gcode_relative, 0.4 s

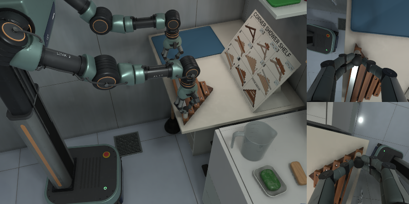R 620 -115 93, -1 0 -100, -91 -42 1, 15, tips 0 -17 145, 12 16 146, -12 16 146. L 594 206 93, 0 0 -100, 97 23 0, 14, tips 0 16 145, 12 -15 146, -12 -15 146. Base. Camera 464 -940 1098, 1 66 -75, 100 -7 -5

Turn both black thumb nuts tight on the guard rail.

T1 G91 G1 X-0.7 Y0.2 Z2.5 A-0.1 B-0.6 C6.2 S21.1
T1 M100 (thumb) 0.0 -17.5 6.1
T1 M100 (index) 0.0 13.8 4.4
T1 M100 (middle) 0.0 13.6 3.9
T2 G91 G1 X-0.1 Y0.4 Z2.1 A0.1 B-0.4 C6.1 S19.6
T2 M100 (thumb) 0.0 15.6 5.8
T2 M100 (index) 0.0 -14.1 3.8
T2 M100 (middle) 0.0 -13.5 3.9
